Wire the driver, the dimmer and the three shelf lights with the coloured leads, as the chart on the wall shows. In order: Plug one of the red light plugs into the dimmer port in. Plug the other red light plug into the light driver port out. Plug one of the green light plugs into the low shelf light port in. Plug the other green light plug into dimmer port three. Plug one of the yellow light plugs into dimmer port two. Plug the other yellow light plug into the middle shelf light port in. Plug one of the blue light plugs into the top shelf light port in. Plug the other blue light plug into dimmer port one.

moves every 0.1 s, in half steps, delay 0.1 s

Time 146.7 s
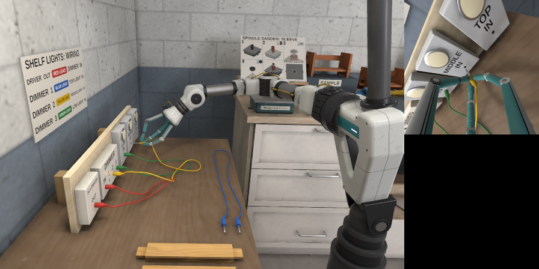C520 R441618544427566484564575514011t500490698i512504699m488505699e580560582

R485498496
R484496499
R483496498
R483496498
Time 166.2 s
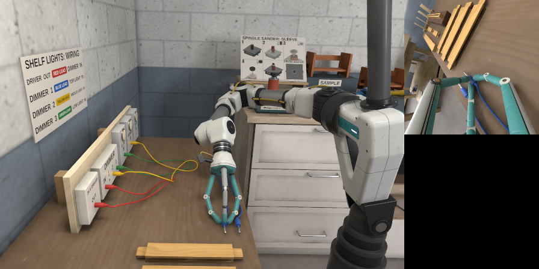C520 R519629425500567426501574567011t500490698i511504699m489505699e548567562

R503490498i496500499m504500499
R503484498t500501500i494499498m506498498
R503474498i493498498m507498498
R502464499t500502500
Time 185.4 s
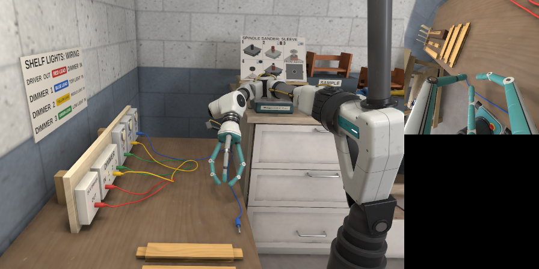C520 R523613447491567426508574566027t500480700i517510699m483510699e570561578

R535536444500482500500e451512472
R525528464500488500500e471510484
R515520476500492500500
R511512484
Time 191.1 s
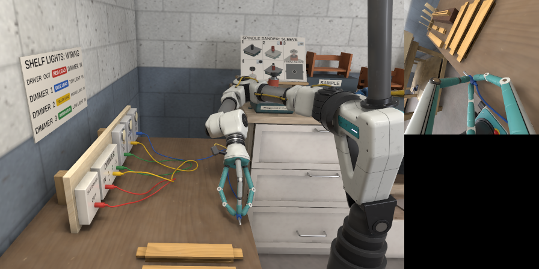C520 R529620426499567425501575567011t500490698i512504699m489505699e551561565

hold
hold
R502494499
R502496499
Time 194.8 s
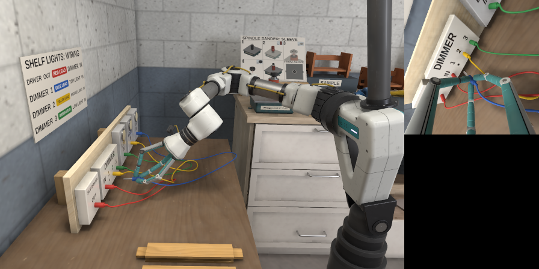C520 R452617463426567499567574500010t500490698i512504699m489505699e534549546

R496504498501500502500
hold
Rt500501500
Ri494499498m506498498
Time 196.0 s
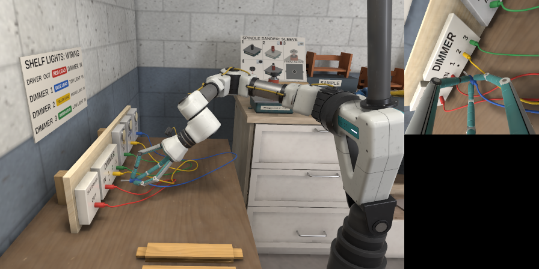C520 R450618463425566500566575500012t500489699i512505700m488505700e533550546

R463498498t500498500i499502499m501501499
R466498498
R473498498m501501499
R478498497t500500501
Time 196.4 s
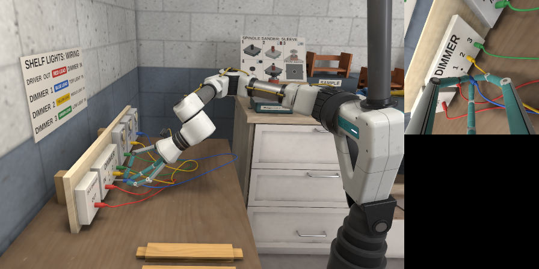C520 R443618463422563501563578499015t500487699i512507699m488507700e531551543

R483498498i498500500
R484496499m502500500
R484496499i497500500
R483496498m503499499
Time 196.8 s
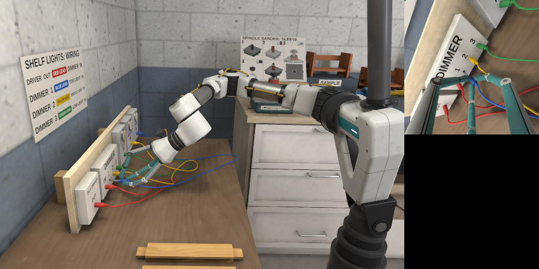C520 R440618463422563501563578499015t500487700i512507700m488508700e531551542

R483498498
R483498498i497499499
R486496498
R489496498
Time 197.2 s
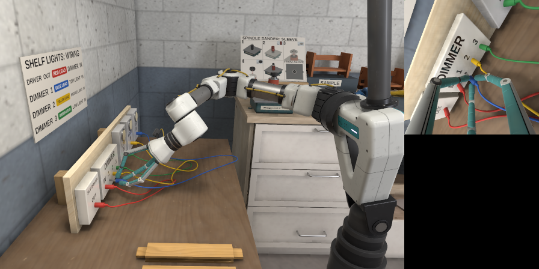C520 R438618463422563501563578499014t500487700i512508700m488507699e530551541

Ri497498499
R496498498
Ri496497499m503499500
hold
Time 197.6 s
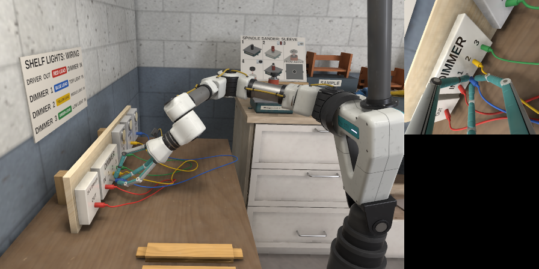C520 R437618463422563501563578499014t500487700i512508700m488507699e530551541

Ri497496499
Rm503498499
hold
Ri496497498
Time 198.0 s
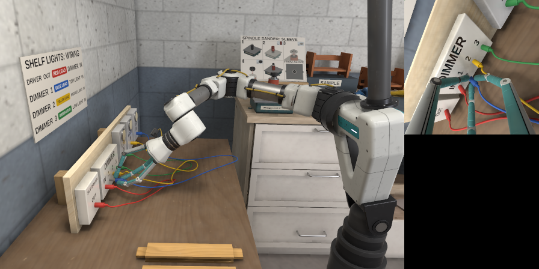C520 R437618463422563501563578499014t500487700i512507700m488506700e530551541

Rt500498500i498498498m502500499
Rt500495500i501500499m499502499
Ri502500499m498503499
Ri502500499
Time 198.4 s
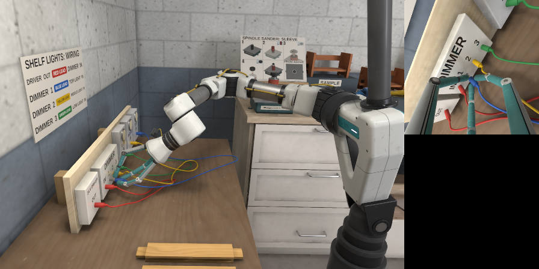C520 R437618463422563501563578499019t500483700i513508699m487508699e530551541

Ri502500499m498502500
Ri502500500
R503498498m499500501
R509500498501500504500i502500501
R516502498501500512500
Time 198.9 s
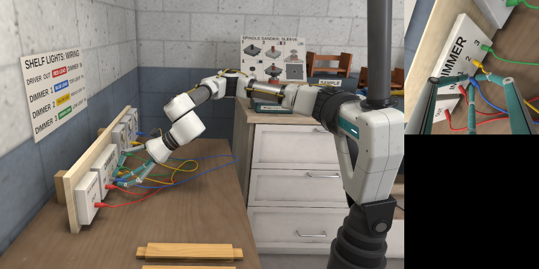C520 R437618463422563501563578499022t500483700i515509699m485509700e530552541

R527508500500498520500
R536512501500496527500e510520517
R537512500499496528500i500501501
R533508498499496526500
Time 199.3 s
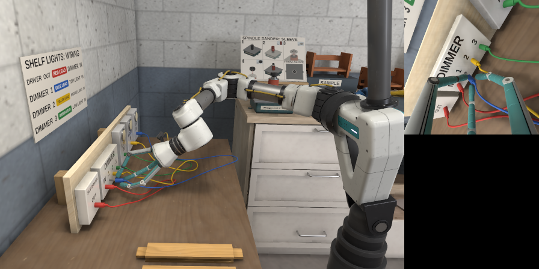C520 R440619463415553500553585500023t500483700i516508699m485509700e531554543

hold
Ri499500500
R506498498
hold
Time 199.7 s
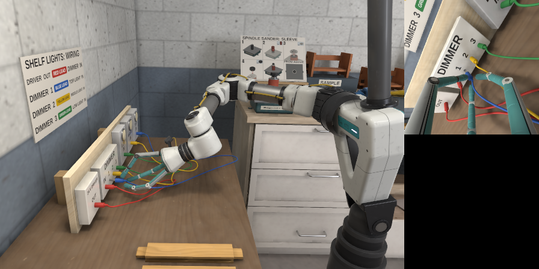C520 R443619463412547499547588500023t500483700i516509700m485509700e532556545

hold
Rt500504500i497499500m503498500
Rt500506500i495497500m505497500
Rt500506500m505497500
Rt500506500i495497500m505497500
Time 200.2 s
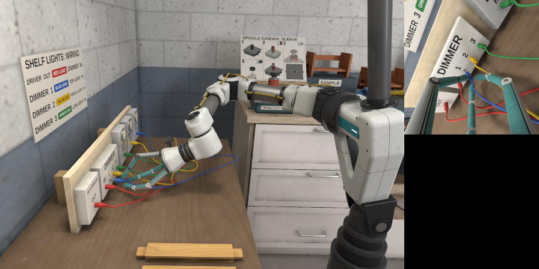C520 R443619463412547499547588500014t500487700i512507700m488507700e532556545

Rt500501500i495497500m505497500
Ri495497500m505497500
Ri499500499m506496499
R497496500m506496499
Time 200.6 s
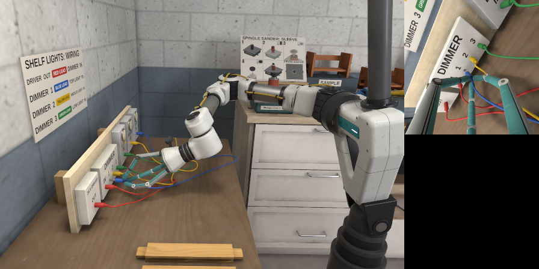C520 R443619463412547499547588500008t500489700i509504700m492505700e532556545

R492494499m507496499
R484492499
R479492498i499500500m507496499
R474494499t500504499i495497498m506496497
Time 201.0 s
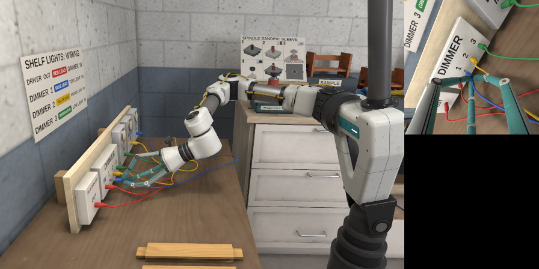C520 R442619463412547499547588500007t500489700i511506700m495503701e532556544

R474494499t500509497i489493496m511493495
R471494502
R473496500t500509497i488493496m512492495
R471496502i488492495
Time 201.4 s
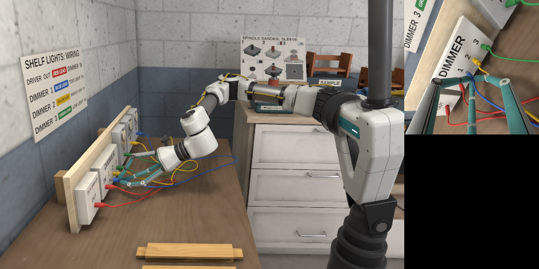C520 R439619463412548499548588500005t500491699i510507700m496504700e531556544

R470496503
R471498502
hold
R491498502
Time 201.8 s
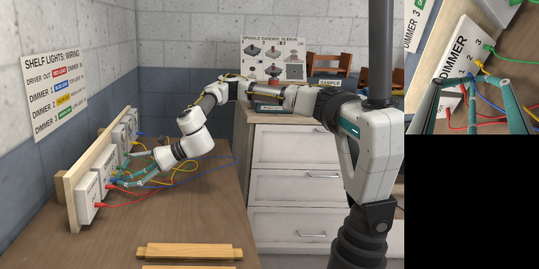C520 R436619462412548499548588500005t500492699i510508700m497505700e531556543

R500498503
R505498504e501496502
R507498502
R507496502
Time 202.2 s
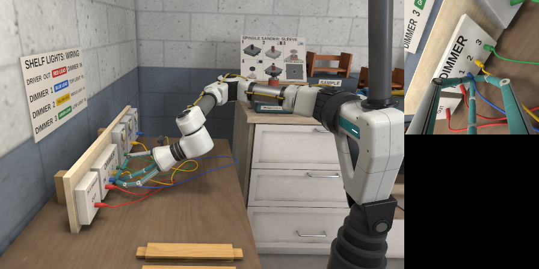C520 R436619462412547499547588500005t500491699i510507700m496504700e531556543

hold
hold
hold
Rt500506498i490494496m510493495
Rt500498499i499498498m499499497
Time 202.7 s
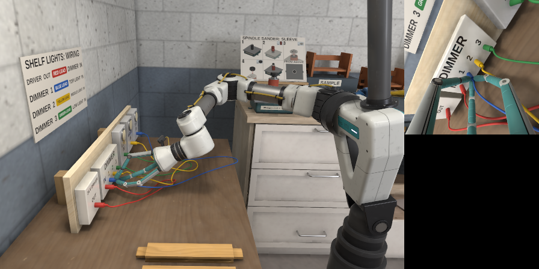C520 R437619463412547499547588500005t500491699i510507700m496503700e531555543

Rt500488500i508504499m487506499
Rt500486500i511506500m484509500
Rt500487501i512507501m484510501
Rt500495500i509505501m493505500
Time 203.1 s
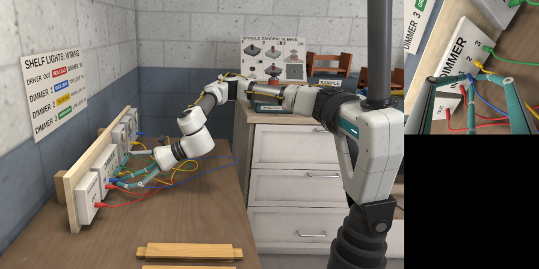C520 R437618463412547499547588500033t500476699i519511699m480511700e531555543

Ri506503500m498501500
hold
R506494498
R512484499500500497500i501500500
R523470498500500493500i500499500
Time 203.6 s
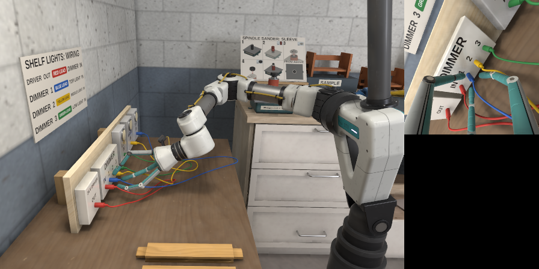C520 R437619463412547499547588500039t500475699i524514699m478512700e531555543

R534450499500500487500i499499500
R552432499501500484500
R570414500500500480500i498499501e523442520
R586404501502500479500i498499500e528434524
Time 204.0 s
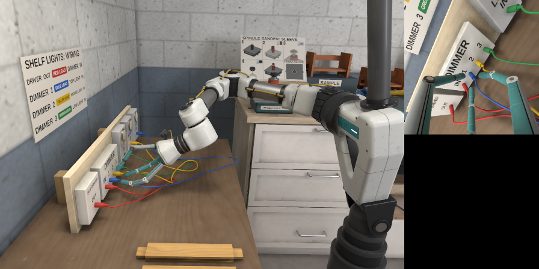C520 R441613463414552499552586500038t500475699i523513699m478512700e533551545

R594398499502500479500e530432523
R597400499501500482500e531436522
R593408500501500482500e530444520
R582418499501500484500
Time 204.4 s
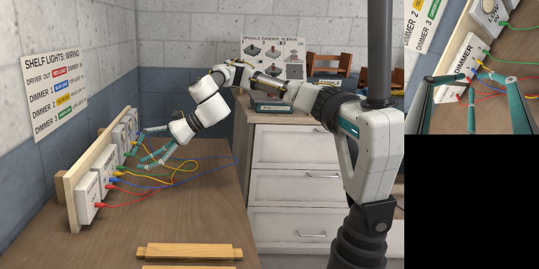C520 R455599463420560499560580500037t500475699i522512699m478512700e537541548

R567432499500500487500
R552448499501500492500
R534466499501500494500
R523478498
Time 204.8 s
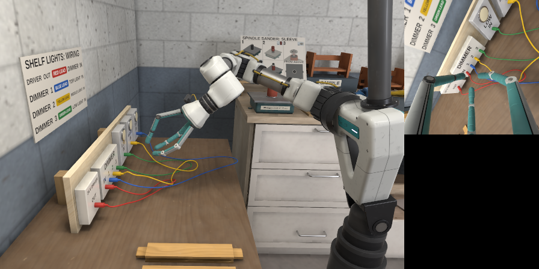C520 R467588463425566499566575500037t500475699i521512699m478512700e541534550

R513488498500502497500
hold
hold
hold
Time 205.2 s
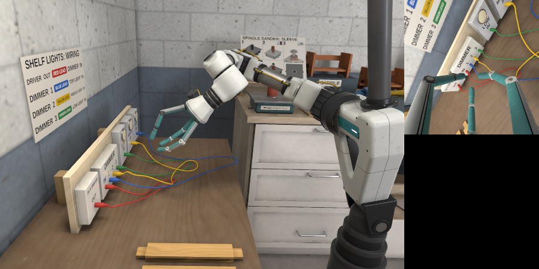C520 R469586463426567500567574500037t500475699i521512699m478512700e541533550

hold
hold
hold
hold
